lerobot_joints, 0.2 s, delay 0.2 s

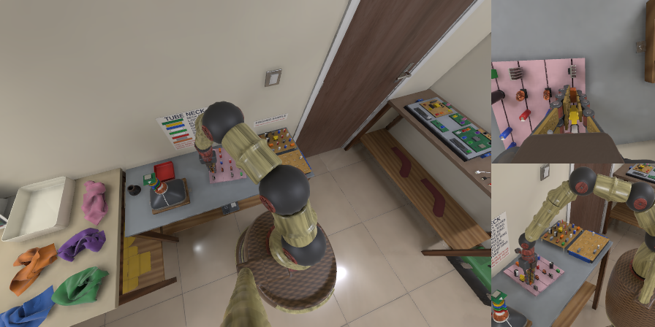R joints -28 35 36 80 1 29 -150, 556 279 50, 0 0 -100, 5 100 0, 12. Torso joints 265. Camera 44 182 998, 47 -11 -88, -22 -97 0
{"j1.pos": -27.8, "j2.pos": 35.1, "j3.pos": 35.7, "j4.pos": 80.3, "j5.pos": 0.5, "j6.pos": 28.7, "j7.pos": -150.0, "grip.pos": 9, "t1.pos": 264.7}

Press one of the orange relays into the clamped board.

{"j1.pos": -25.6, "j2.pos": 27.6, "j3.pos": 35.5, "j4.pos": 85.7, "j5.pos": 0.4, "j6.pos": 30.9, "j7.pos": -144.3, "grip.pos": 0, "t1.pos": 264.8}
